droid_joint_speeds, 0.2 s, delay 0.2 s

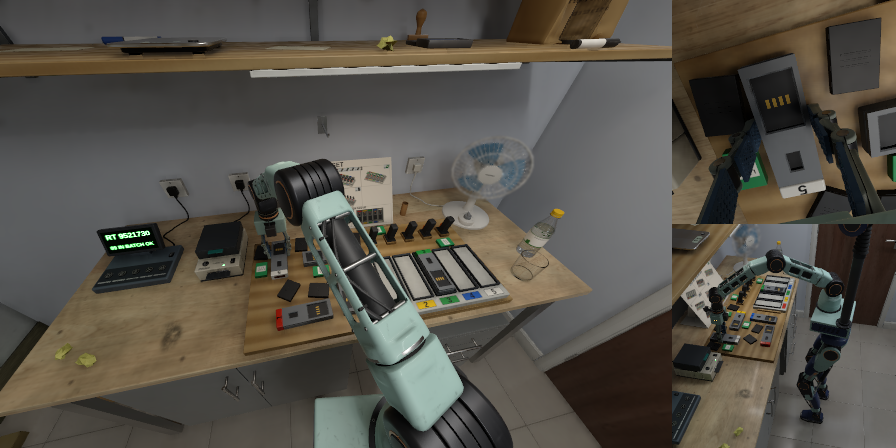R joints -29 57 2 66 -1 57 22, 579 318 58, 0 0 -100, 15 -99 0, 57. Torso joints 420. Base. Camera 4 130 703, 74 -4 -67, -5 -100 0

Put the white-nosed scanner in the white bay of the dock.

[0.10, -0.36, -0.12, 0.43, 0.11, -0.07, 0.32, 0.67, 0.000, 0.000, 0.000, 0.00]
